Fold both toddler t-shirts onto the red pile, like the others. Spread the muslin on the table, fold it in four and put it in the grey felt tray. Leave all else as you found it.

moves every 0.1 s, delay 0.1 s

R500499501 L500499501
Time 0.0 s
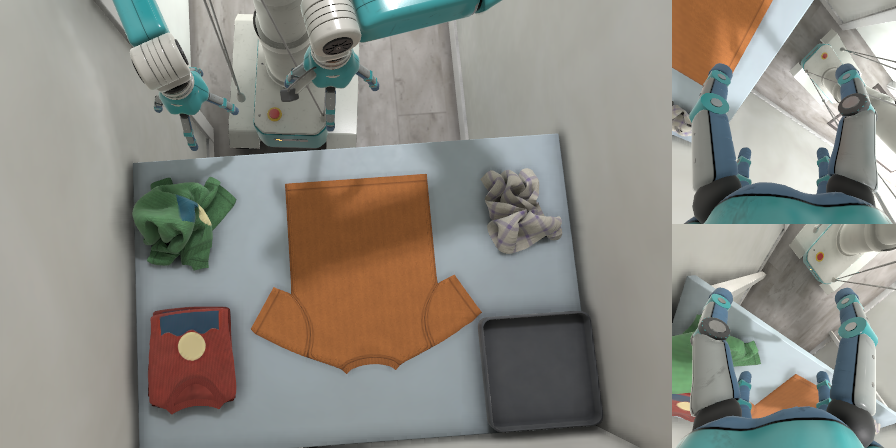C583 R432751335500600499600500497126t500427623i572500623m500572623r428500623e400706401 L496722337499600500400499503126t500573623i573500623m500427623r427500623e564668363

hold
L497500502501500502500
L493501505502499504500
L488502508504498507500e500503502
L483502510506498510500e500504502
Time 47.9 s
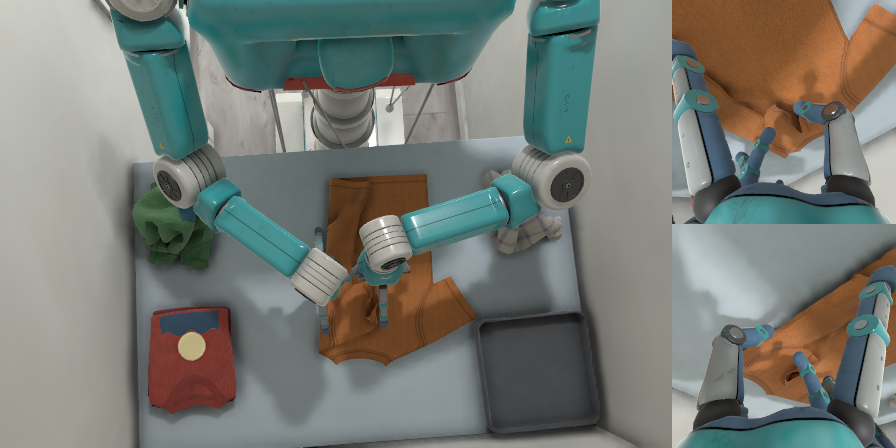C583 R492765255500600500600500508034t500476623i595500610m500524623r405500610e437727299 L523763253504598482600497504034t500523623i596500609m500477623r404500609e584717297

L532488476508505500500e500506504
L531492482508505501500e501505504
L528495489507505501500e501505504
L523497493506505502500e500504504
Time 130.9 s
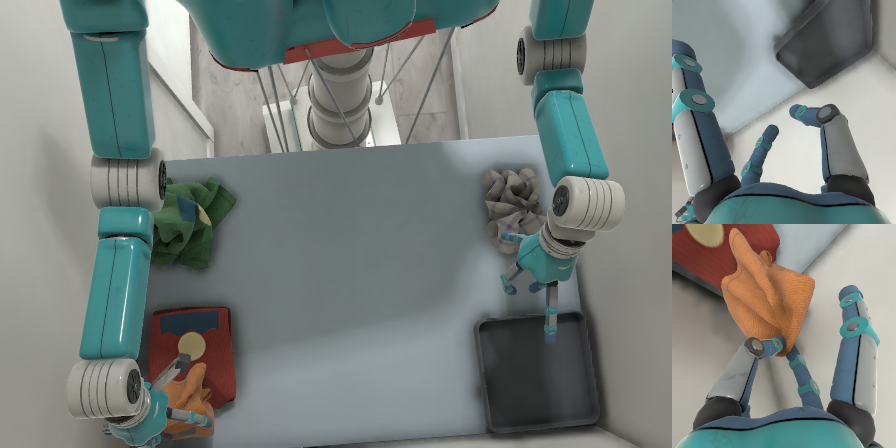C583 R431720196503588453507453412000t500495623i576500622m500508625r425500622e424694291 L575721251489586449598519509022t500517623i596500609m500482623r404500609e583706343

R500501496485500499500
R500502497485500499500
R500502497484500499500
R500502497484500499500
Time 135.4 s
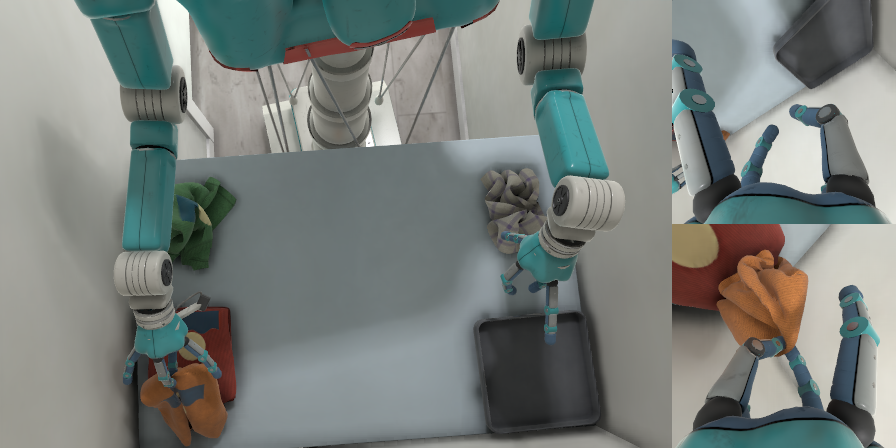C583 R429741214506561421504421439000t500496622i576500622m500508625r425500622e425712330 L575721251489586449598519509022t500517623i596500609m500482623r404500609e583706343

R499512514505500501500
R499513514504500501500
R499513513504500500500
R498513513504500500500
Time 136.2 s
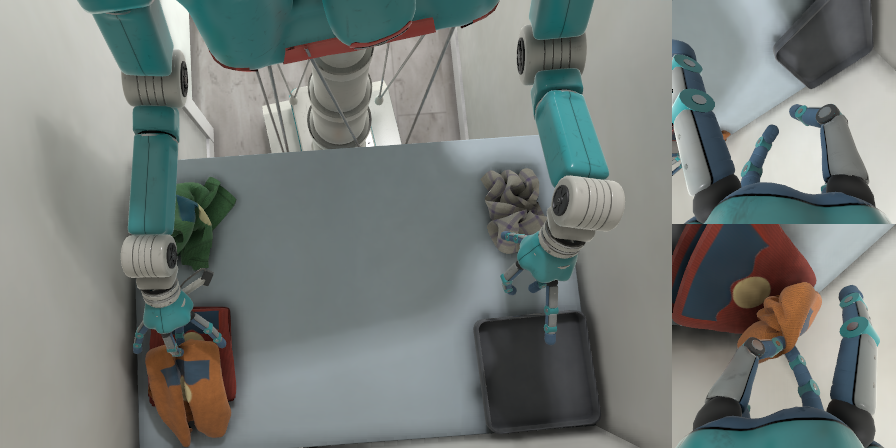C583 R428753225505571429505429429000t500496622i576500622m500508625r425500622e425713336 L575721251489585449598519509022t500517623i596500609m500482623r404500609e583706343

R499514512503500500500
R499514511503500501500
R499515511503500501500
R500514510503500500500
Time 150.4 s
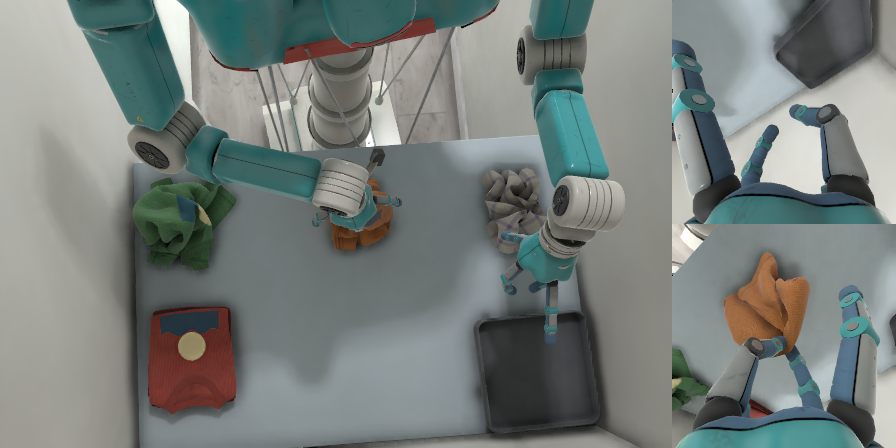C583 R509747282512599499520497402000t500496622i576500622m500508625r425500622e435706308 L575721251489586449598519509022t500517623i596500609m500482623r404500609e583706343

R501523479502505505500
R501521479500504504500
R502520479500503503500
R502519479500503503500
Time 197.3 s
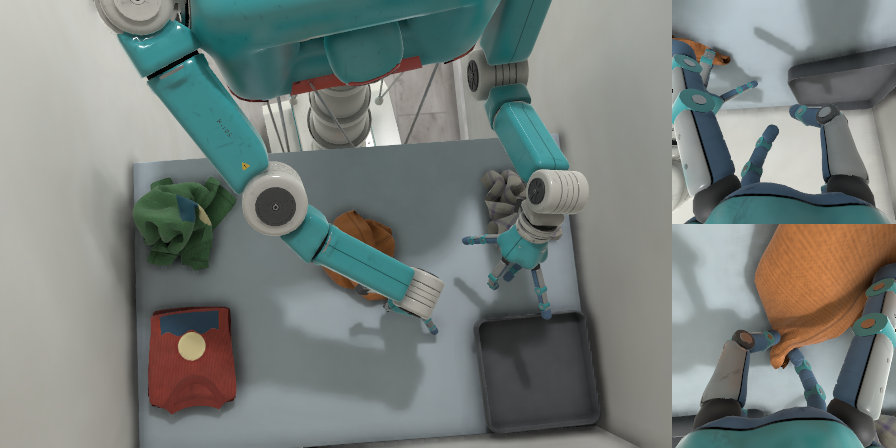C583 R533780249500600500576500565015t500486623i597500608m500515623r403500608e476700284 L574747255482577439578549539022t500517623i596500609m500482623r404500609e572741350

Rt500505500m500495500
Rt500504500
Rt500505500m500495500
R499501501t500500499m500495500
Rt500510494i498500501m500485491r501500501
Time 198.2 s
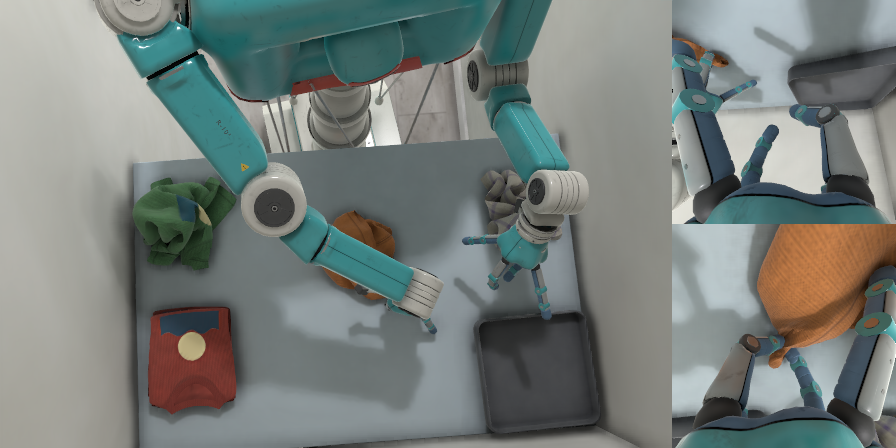C583 R533781249500600500576500564001t500493622i593500611m500508622r407500612e475700284 L574747255482577439578549539022t500517623i596500609m500482623r404500609e572741350

Rt500530473i495500504r505500504
R500501501i495500504r506500504
Ri494500504r505500503
hold
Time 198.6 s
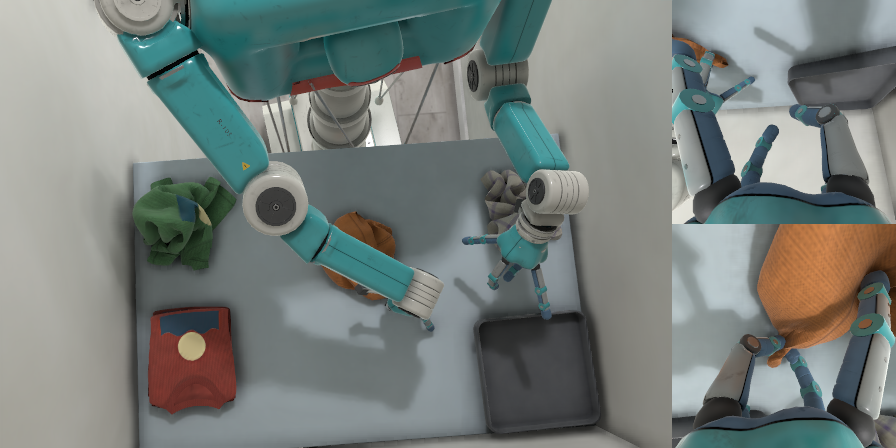C583 R533781249500600500576500564001t500493622i589500614m500508622r414500617e476700284 L574747255482577439578549539022t500517623i596500609m500482623r404500609e572741350

Ri494500504r504500502
R499502501i494500503r505500503
Ri494500503r505500503
R499501502i494500503r505500502
Ri495500503r503500501
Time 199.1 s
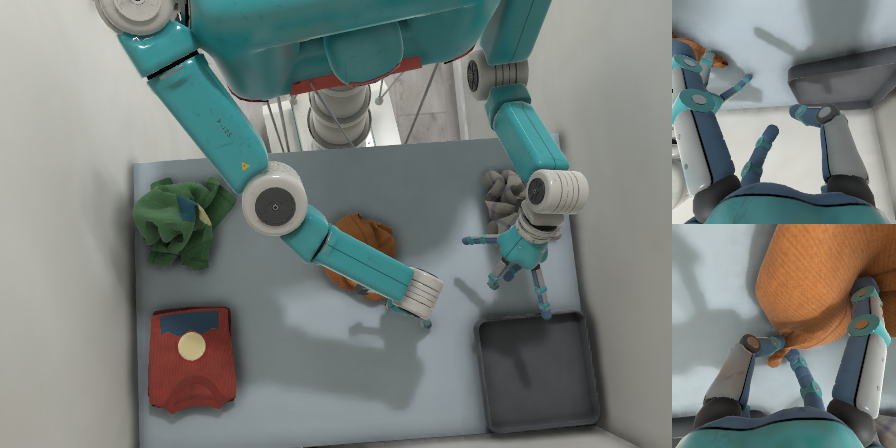C583 R533781249500600500576500564001t500493622i584500617m500508622r420500620e475700283 L574747255482577439578549539022t500517623i596500609m500482623r404500609e572741350

hold
R499501501r502500501
R499502501i495500503
Ri494500503
R499501501
hold
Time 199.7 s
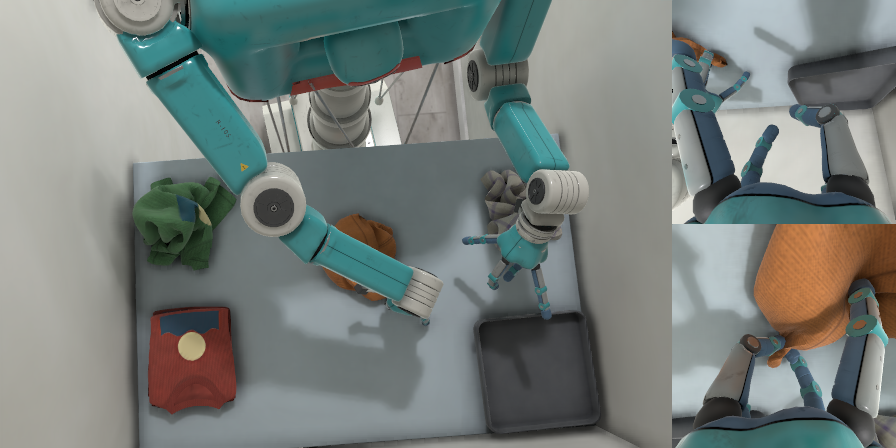C583 R533781250500600500576500564001t500493622i582500618m500508622r424500622e475700283 L574747255482577439578549539022t500517623i596500609m500482623r404500609e572741350

hold
hold
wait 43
R500494500499501500500
R499487500499503500500
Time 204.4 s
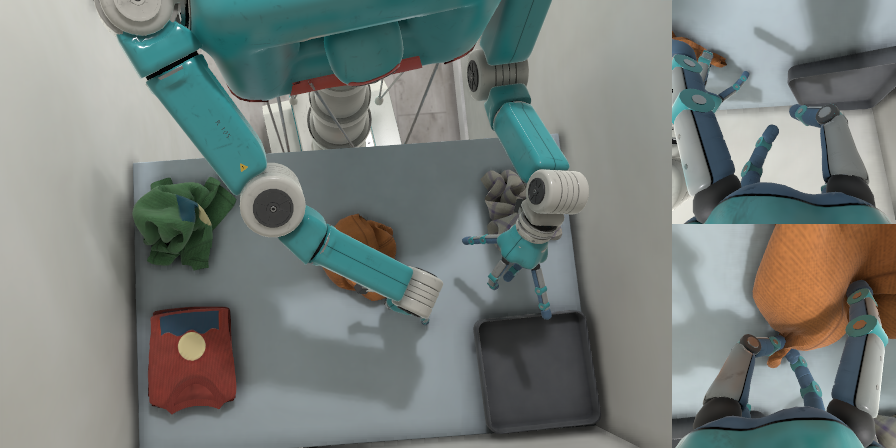C583 R533780250499600500577500564001t500493622i580500619m500508622r425500622e474700283 L574747255482577439578549539022t500517623i596500609m500482623r404500609e572741350

R499477499499506499500i496500502
R500469500500507499500i497500502
R500463500500508500500
R499462500500510500500
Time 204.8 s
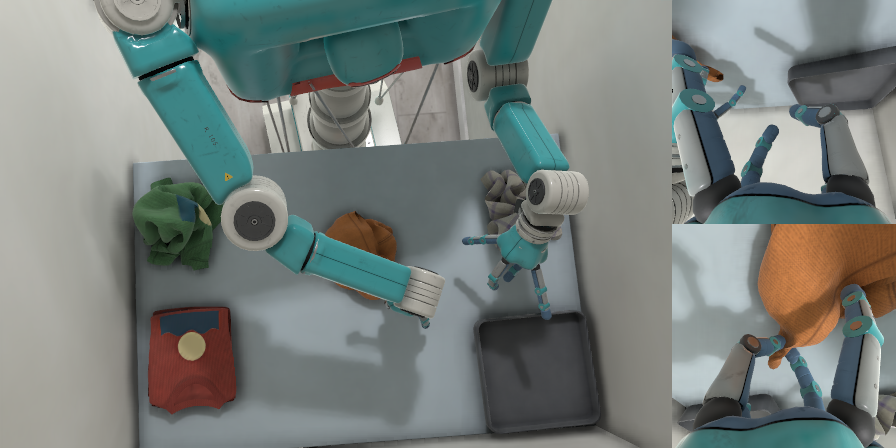C583 R533768249500600500583500556001t500493622i576500622m500508622r425500622e468696276 L574747255482577439578549539022t500517623i596500609m500482623r404500609e572741350

R498465499499511498500
R498469499497512496500
R497471499496513495500
R497473500496513494500e480491489
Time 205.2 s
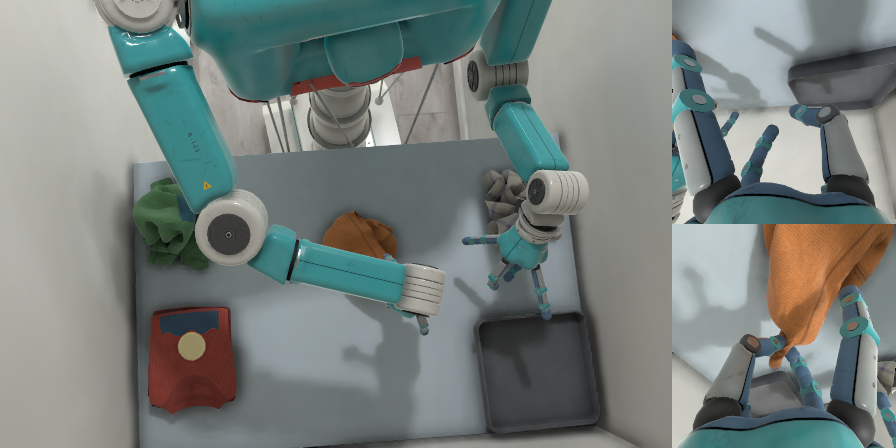C583 R532755249505600496592498540001t500493622i576500622m500508622r425500622e460691271 L574747255482577439578549539022t500517623i596500609m500482623r404500609e572741350

R496475499496514494500
R495477499496514494500
R494478499496513494500
R494478499495513493500
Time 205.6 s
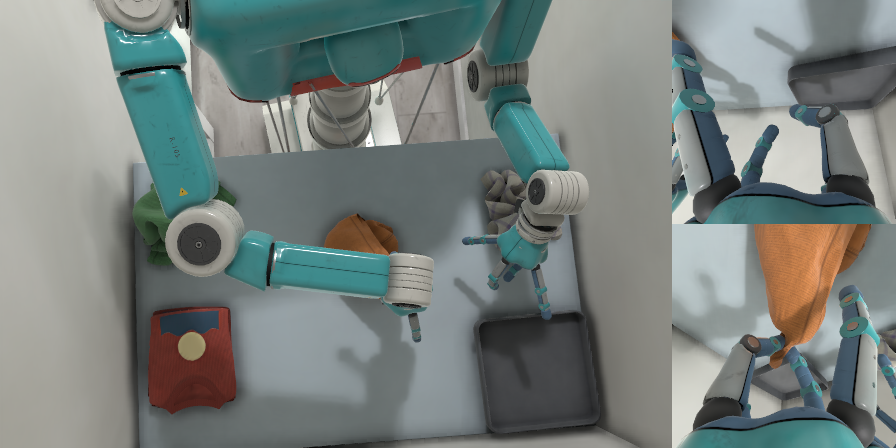C583 R530745248512598487597491521001t500493621i576500622m500508622r425500622e452688267 L574747255482577439578549539022t500517623i596500609m500482623r404500609e572741350

R494479498495514493500
R493480498496514494500
R493480498496514494500
R492481498495513494500
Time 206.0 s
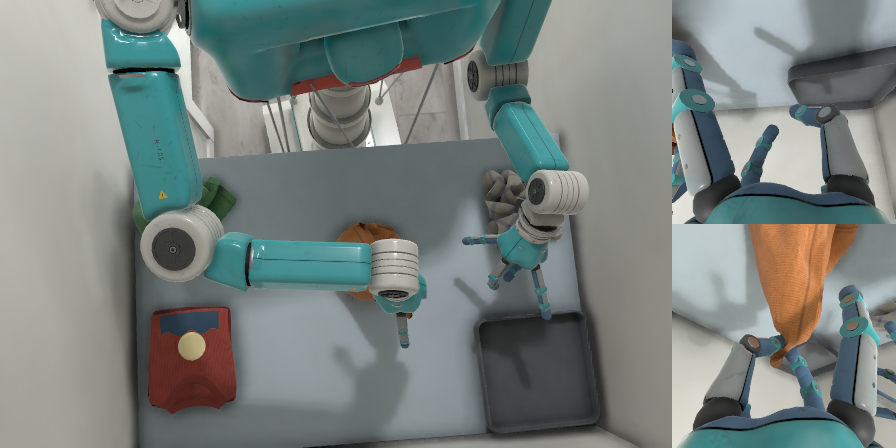C583 R527736246518596478598482502001t500493621i576500622m500508622r425500622e445687266 L574747255482577439578549539022t500517623i596500609m500482623r404500609e572741350

R492481497495513494500
R492481497496514494500
R492482498496514494500
R491483497495513494500
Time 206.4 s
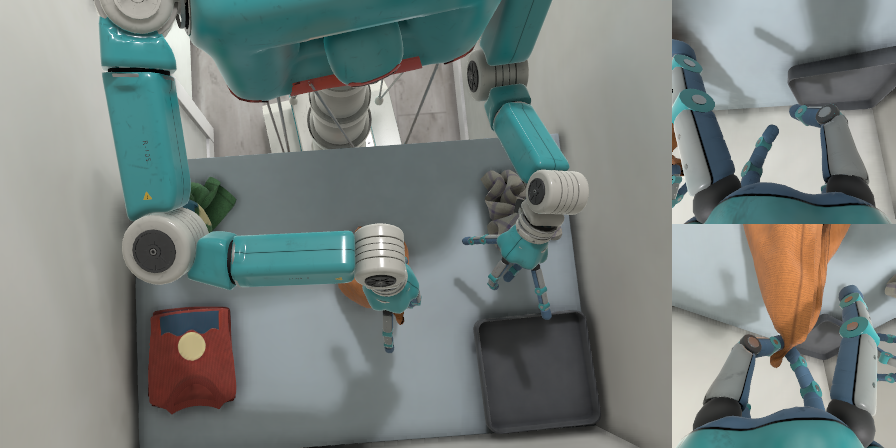C583 R524728245522592467595472484001t500494621i576500622m500508622r425500622e440686265 L574747255482577439578549539022t500517623i596500609m500482623r404500609e572741350

R491483497495513494500
R491482497496514494500
R492482498496514493500
R492482498495513493500
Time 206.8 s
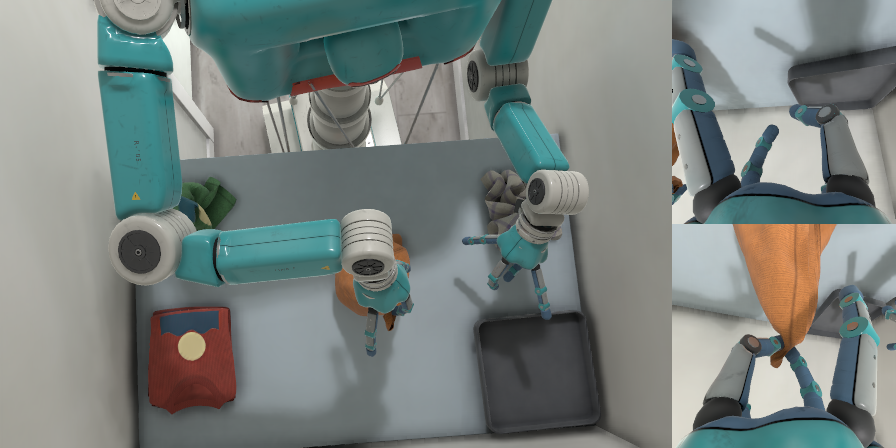C583 R520721243523587457586461467001t500494621i576500622m500508622r425500622e436686265 L574747255482577439578549539022t500517623i596500609m500482623r404500609e572741350

R491482497495512493500
R491482496496512492500
R491482496496511490500e489498500
R491482496495511489500
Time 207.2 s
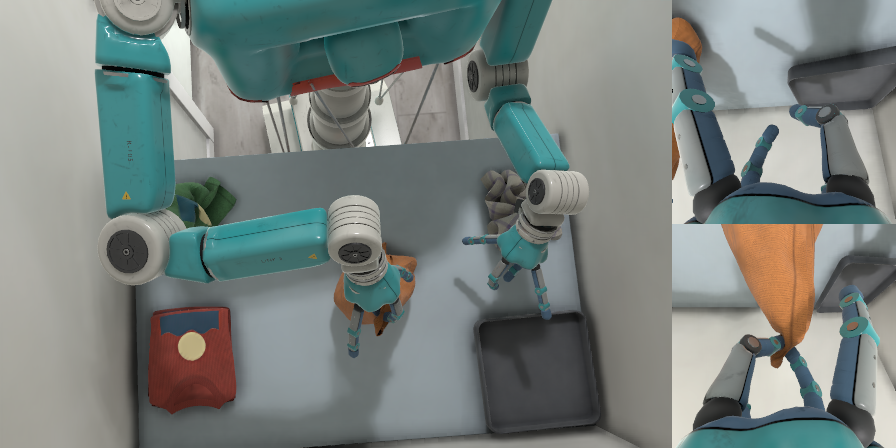C583 R516714241525581447574449456001t500494621i576500622m500508622r425500622e432686265 L574747255482577439578549539022t500517623i596500609m500482623r404500609e572741350

R491482496495511489500
R491483496496510490500
R490483496496510490500
R490483495496511489500
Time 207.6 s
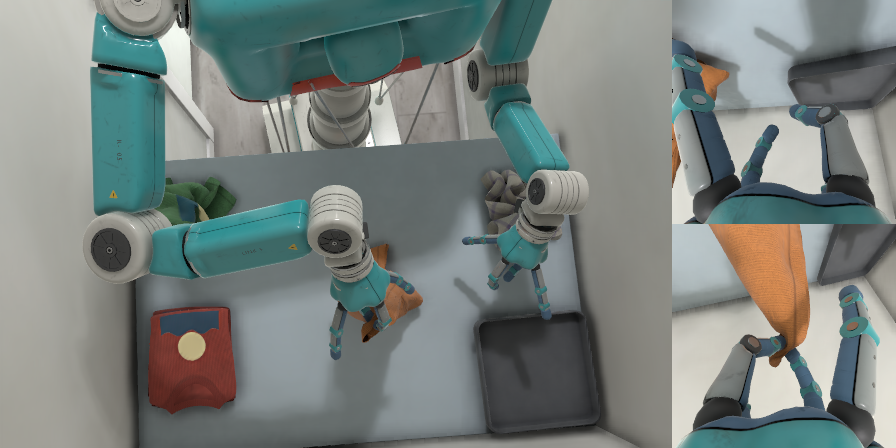C583 R512707239528573438557435449000t500494621i576500622m500508622r425500622e427686265 L574747255482577439578549539022t500517623i596500609m500482623r404500609e572741350

R489483495495511489500t500529474
R490484495495510489500
R490484494496510490500
R489484494496511490500
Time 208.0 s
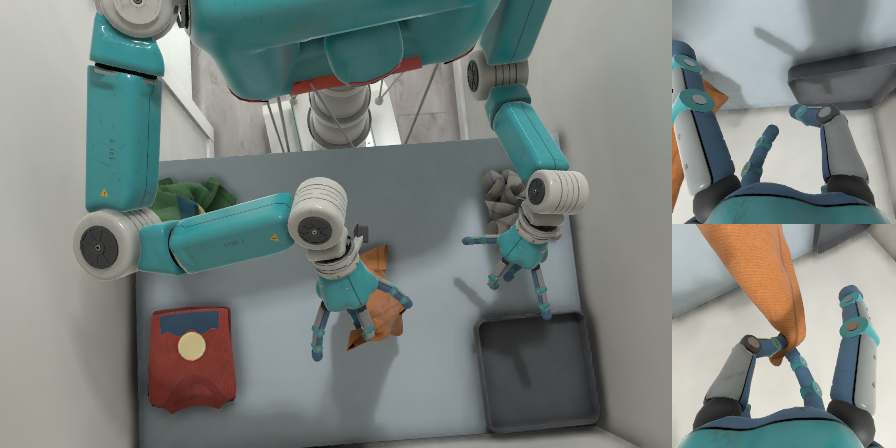C583 R508701236529565430539425447000t500495621i576500622m500508622r425500622e424688266 L574747255482577439578549539022t500517623i596500609m500482623r404500609e572741350

R488484494495511489500m500460456
R488484494495511489500
R488484494496511490500
R489485494496510490500
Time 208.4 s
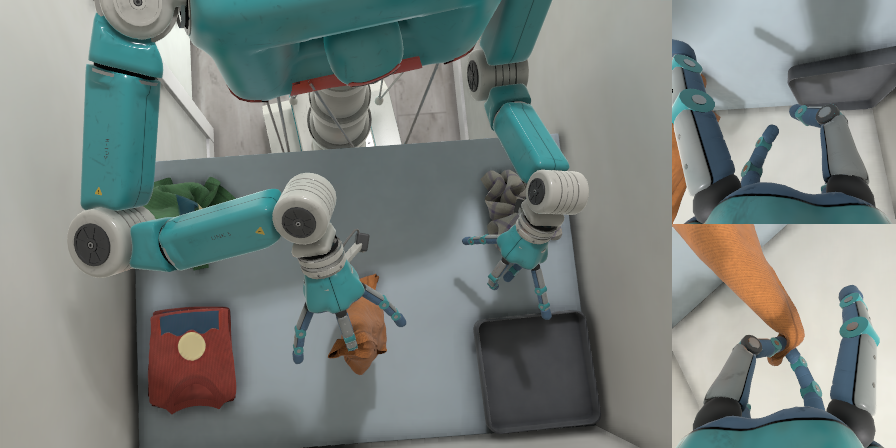C583 R503694233527556421517417447000t500495621i576500622m500508622r425500622e422690267 L574747255482577439578549539022t500517623i596500609m500482623r404500609e572741350

R490486494496509490500
R490487495496509491500
R492491496497507494500
R495494498498504496500
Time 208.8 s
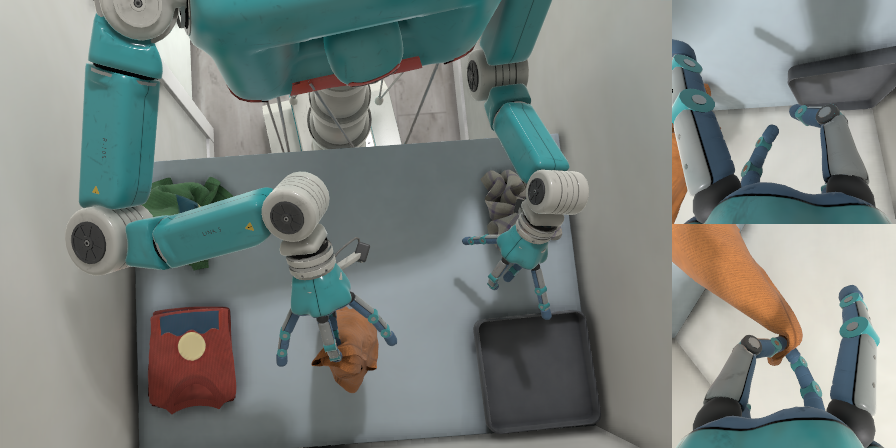C583 R498688230522548415497413451000t500495621i576500622m500509623r425500622e420691268 L574747255482577439578549539022t500517623i596500609m500482623r404500609e572741350

R498496499499502497500
R499497500
R500498501
hold
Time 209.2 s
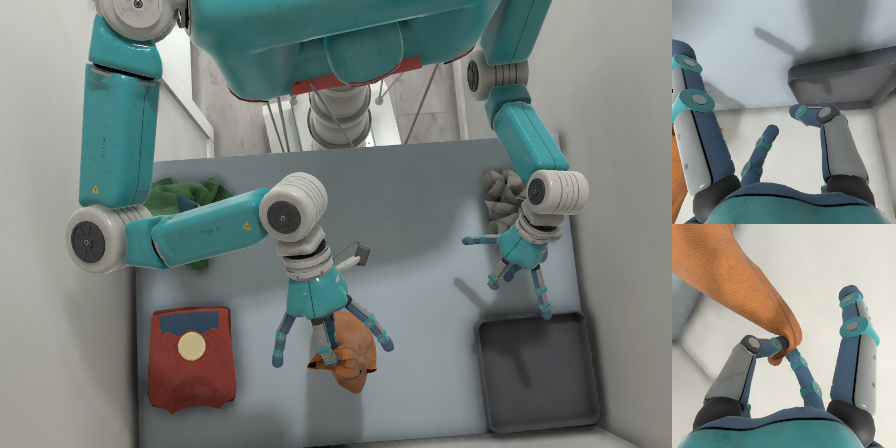C583 R498688229522547414494413451000t500495621i576500622m500509623r425500622e420692268 L574747255482577439578549539022t500517623i596500609m500482623r404500609e572741350

hold
hold
hold
hold
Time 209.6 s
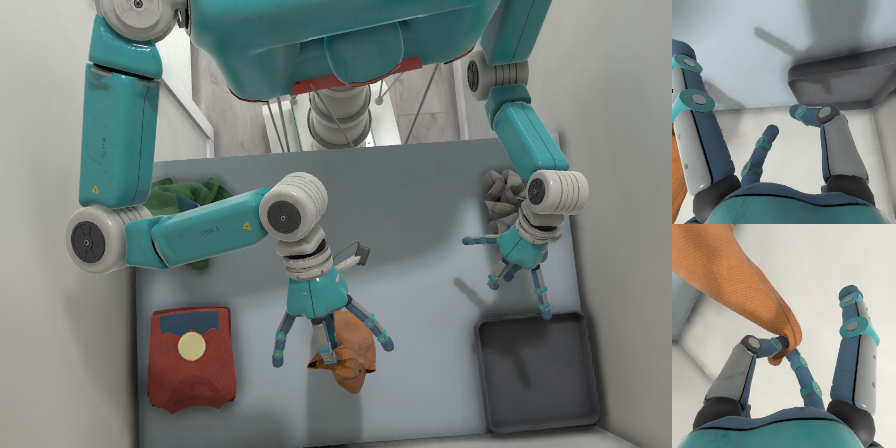C583 R498688229522547414494413451000t500495621i576500622m500509623r425500622e420692268 L574747255482577439578549539022t500517623i596500609m500482623r404500609e572741350

hold
hold
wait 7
Lt500501500m500499500
R501499501500499501500 L499498500500499501500t500510500m500491500
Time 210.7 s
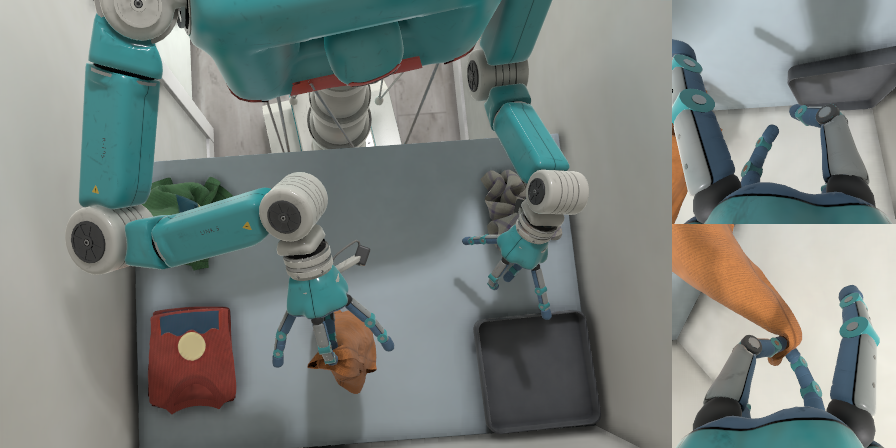C583 R498688229522547414494413451000t500495621i576500622m500509623r425500622e420692268 L574747255482577439578549539022t500517623i596500609m500482623r404500609e572741350

R502499501500498501500 L499497500502498503500t500514500m500486500
R503499502500497501500e497496499 L498497500504497505500
R503499502501495501500 L497496499505496507500
R504499502501494502500 L496495498506495508500
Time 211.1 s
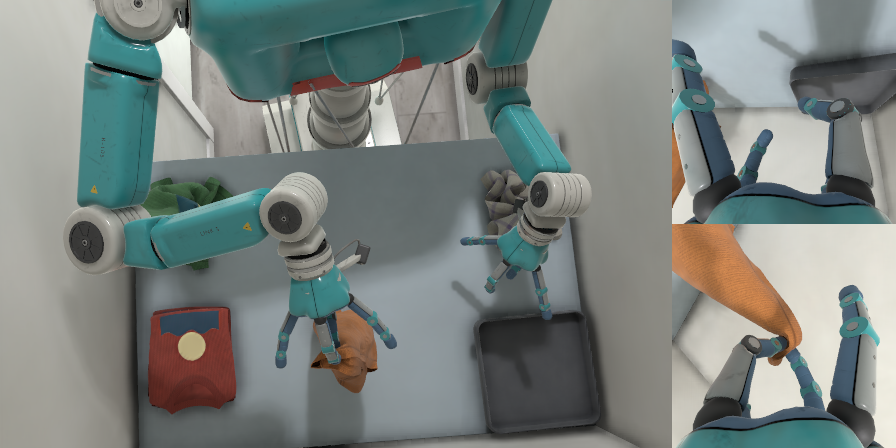C583 R499688230525547416498413451000t500495621i576500622m500509623r425500622e419690268 L573746254479578442573552544048t500531623i596500609m500470623r404500609e571740347

R505499503501494502500 L496494498506495509500
R506499503501494502500 L496494498506495510500
R506499502501493502500 L496495498507494510500
R505499502501493502500 L496495498507494509500
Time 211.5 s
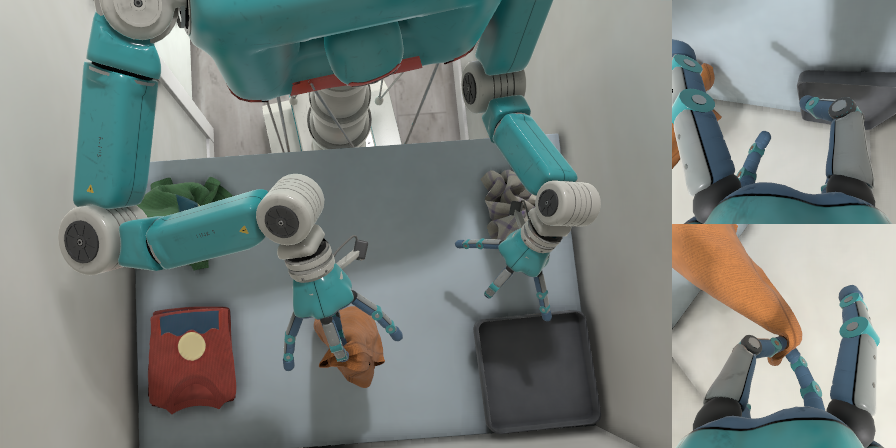C583 R502688230532550419506414450000t500495621i576500622m500509623r425500622e418689268 L571745253472580447561557555050t500532623i596500609m500468623r404500609e569738342

R505499503501494502500 L496494498507495509500
R505499503501494502500 L496495499507495509500
R506500502501493502500 L496495499507494509500
R505499502501493502500 L496495498506494510500e500496491
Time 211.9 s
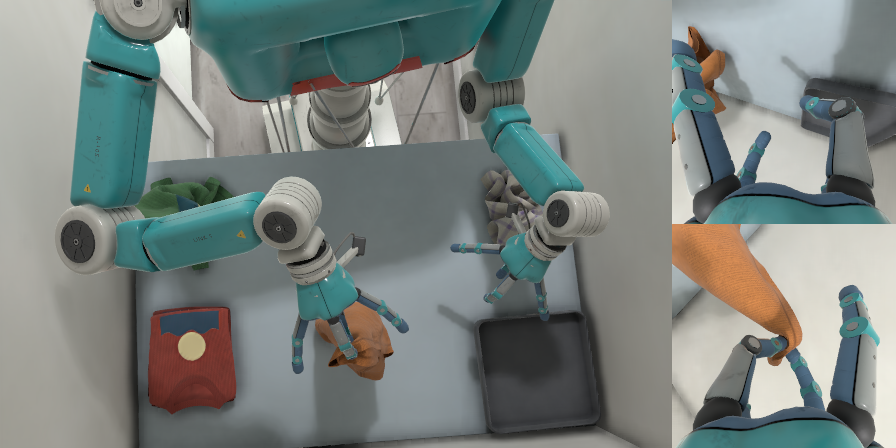C583 R505689231538552423514415449000t500495621i576500622m500508623r425500622e417689268 L569743252465581453547558566050t500532623i596500609m500468623r404500609e567735337

R505499503501494502500 L496494498506495510500e506497492
R506499503501494502500 L497495499507495509500e505496492
R506499502501493503500 L497495499507495509500e500495492
R505499502501493502500 L495495498507494509500e502496493
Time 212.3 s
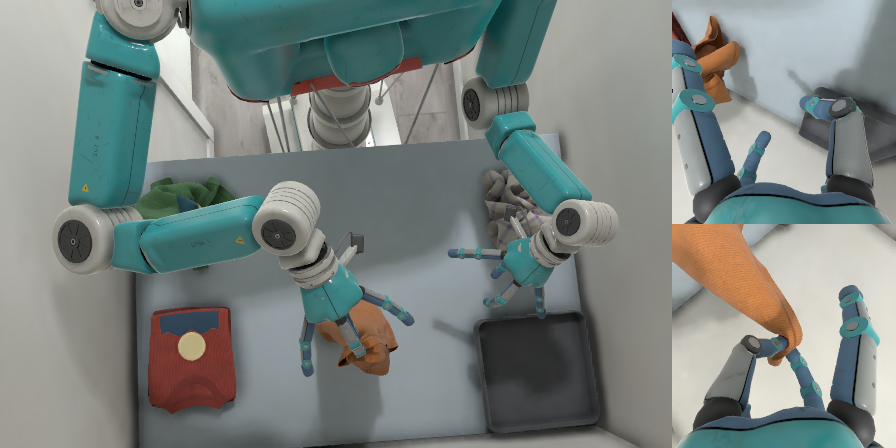C583 R507689232543555428522417449000t500495621i576500622m500508623r425500622e417687267 L568741251457580458533557575050t500532623i596500609m500468623r404500609e568733333

R505499502501494502500 L495495498507494509500e507497495
R506499503501494502500 L497495498506495510500e510498496
R507499503501493502500 L497495498506495510500e509498496
R506499503501493502500 L496495499507494509500e504497495
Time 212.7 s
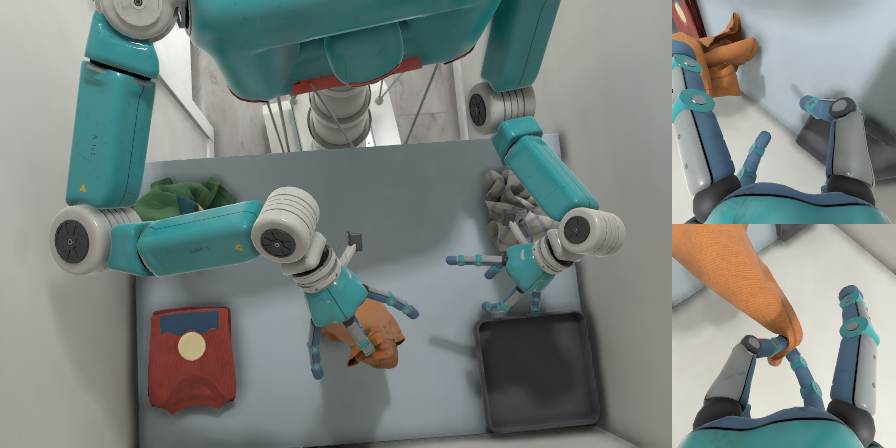C583 R510689233548557434529418451000t500495621i576500622m500508623r425500622e417686267 L566740250448577462519553583050t500532623i596500609m500468623r404500609e572732331

R505499502501494502500 L496494499507494509500e504497496
R505499502501494502500 L496495499506495510500e507498497
R506499503501493502500 L497495498506495510500e509498498
R506499503500493502500 L496495498507494509500e509498498
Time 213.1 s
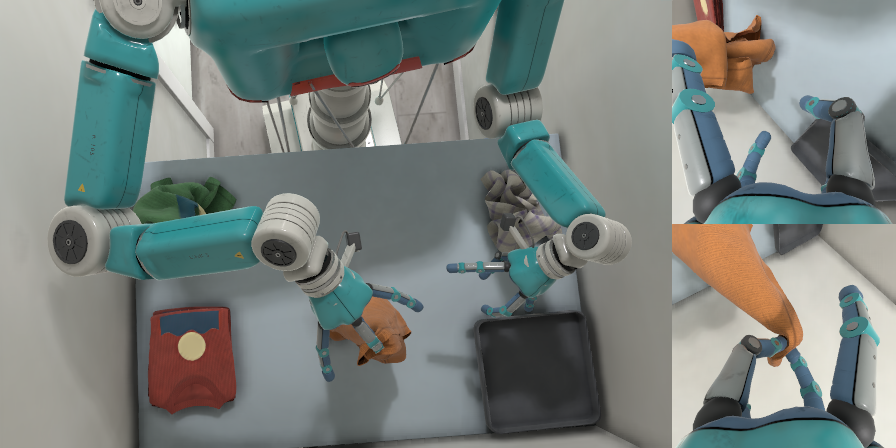C583 R513690234552560439537420453000t500495621i576500622m500508623r425500622e417685266 L564738249440572465505546589050t500532623i596500609m500468623r404500609e574731329

R505499502501494502500 L496495499507494509500e509498499
R505499502501494503500 L496495499506495510500e508499500
R506499503501493502500 L496495499506495510500e508499500
R506500503501493502500 L496496499507494509500e509500500
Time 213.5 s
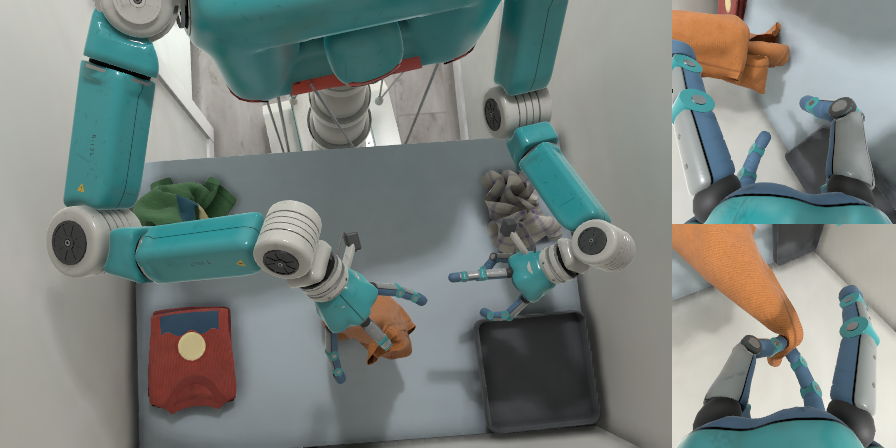C583 R515690234556562445544422456000t500495621i576500622m500508623r425500622e418684266 L562736248433567467491536593050t500532623i596500609m500468623r404500609e578730329

R505499502501494502500 L496496499507494509500e509500500
R506499502501494502500 L496495499506495510500e507499500
R506499502501494502500 L497495498506495510500e502499500
R506499503501493503500 L496495498507494509500
